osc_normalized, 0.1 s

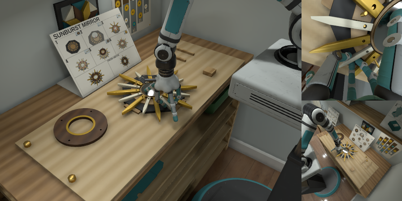R 447 136 40, -5 -7 -100, -27 -96 8, 17, tips 0 -14 147, 113 -37 129, 9 15 149, -11 15 149, -113 -37 129. Base. Camera -102 817 743, 54 -57 -62, -72 -69 1

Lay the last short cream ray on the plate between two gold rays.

[0.010, 0.023, 0.067, 0.009, 0.001, 0.000, 0.66, 0.000, -0.016, -0.001, 0.000, 0.000, 0.000, 0.008, 0.007, -0.003, 0.000, 0.000, 0.000, 0.000, 0.000, 0.000, 0.000, 0.000, 0.000]
